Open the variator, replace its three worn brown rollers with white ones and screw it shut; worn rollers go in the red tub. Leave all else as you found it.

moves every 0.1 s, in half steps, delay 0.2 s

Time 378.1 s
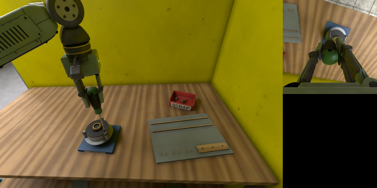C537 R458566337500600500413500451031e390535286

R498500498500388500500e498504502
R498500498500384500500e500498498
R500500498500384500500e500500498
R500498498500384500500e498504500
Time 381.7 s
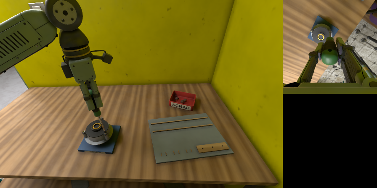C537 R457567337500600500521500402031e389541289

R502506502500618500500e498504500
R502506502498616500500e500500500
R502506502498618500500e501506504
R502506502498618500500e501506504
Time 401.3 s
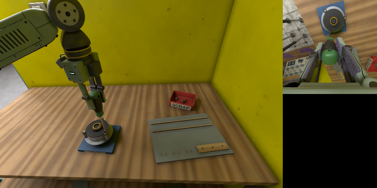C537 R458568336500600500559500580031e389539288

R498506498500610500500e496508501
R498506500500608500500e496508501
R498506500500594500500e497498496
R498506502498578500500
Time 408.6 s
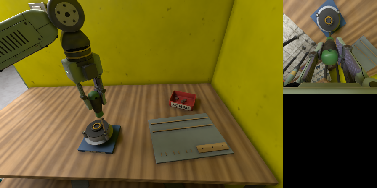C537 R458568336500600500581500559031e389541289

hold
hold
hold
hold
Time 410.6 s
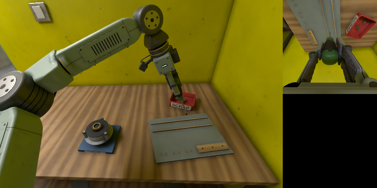C537 R536575358544590503500496600031e431548316

R550554513494484489500
R519544505
R502526502
hold
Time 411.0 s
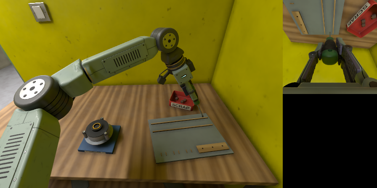C537 R546585360549587505490500600031e436552319

hold
hold
R500510498500500498509
R499520496
R500520498
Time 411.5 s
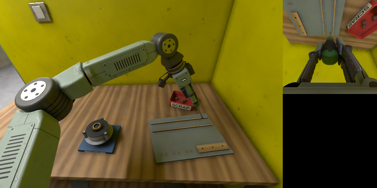C537 R545586360549587505491500600031e435553319

R500516498
R492514499501500504500
R482514498499500508500
R475516497498500512500
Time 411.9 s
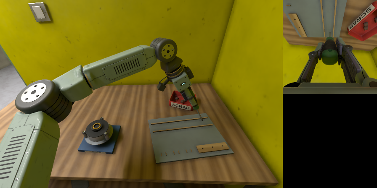C537 R545591360550587505491500600032e434555319

R475518497498500514500
R477520497500500514500
R475524497500500514500
R476526499498500514500
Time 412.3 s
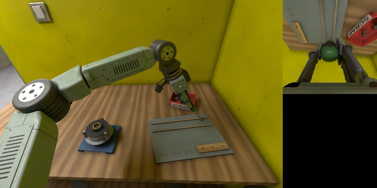C537 R540594359542591504491500600032e434553318

R476526499498500516500
R477528497498500516500
R479530497498500516500
R482532498498500516500
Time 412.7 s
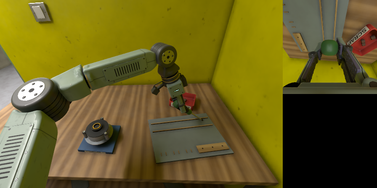C537 R534600359530595503490500600032e434552318

R482534498498500518500
R484534498498500516500
R486534498498500516500
R488532500498500514500
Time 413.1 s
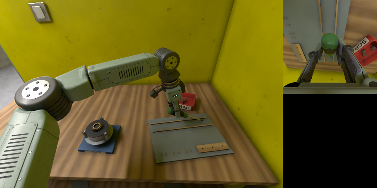C537 R530608358518598502490500600032e437552319

R490532499498500514500
R492532499500500514500
R494530499500500512500
R496528499500500512500
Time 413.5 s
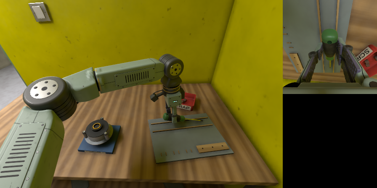C537 R528615358508600501490500600032e441553319

R496524501500500512500
R498514500
hold
R500500500
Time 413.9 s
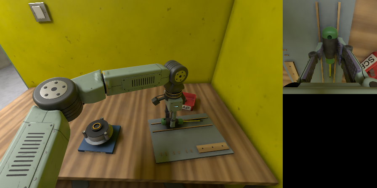C537 R527620358500600501490500600032e445554320

hold
R500500500500500500522
hold
hold
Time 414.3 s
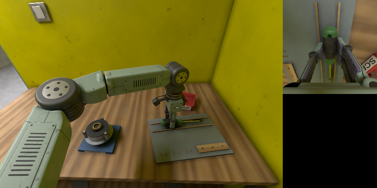C537 R527620358500600501490499600035e445554320

hold
hold
hold
hold
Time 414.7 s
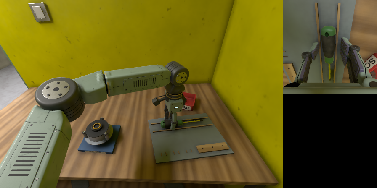C537 R527620358500600501490499600054e445554320

hold
R500480500
R500458500
R500438498
R499426496
R497418492
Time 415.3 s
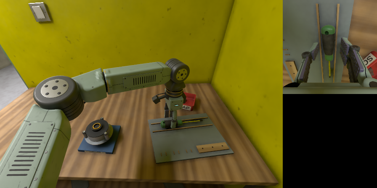C537 R527612358500600501490499600054e445550319

R495416491
R493434493
R495456495
R499478496498500500500
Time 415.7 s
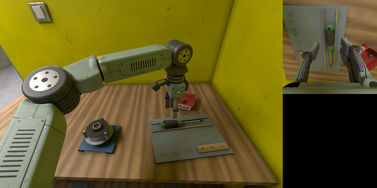C537 R526596356500600501490499600054e445542316

hold
hold
hold
hold
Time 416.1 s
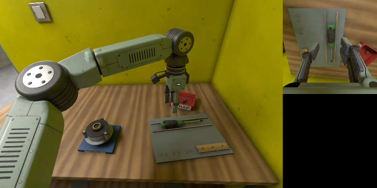C537 R526592356500600500490500600054e445541315

hold
hold
hold
hold
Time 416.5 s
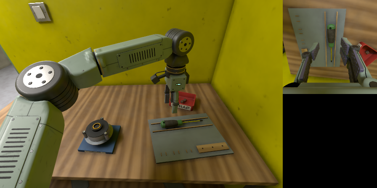C537 R526592356500600500490500600054e445541316

hold
hold
hold
hold
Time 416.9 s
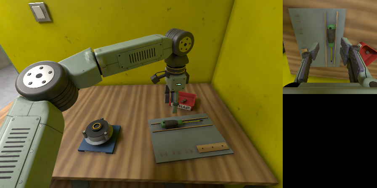C537 R526592356500600500490500600054e445541316

done
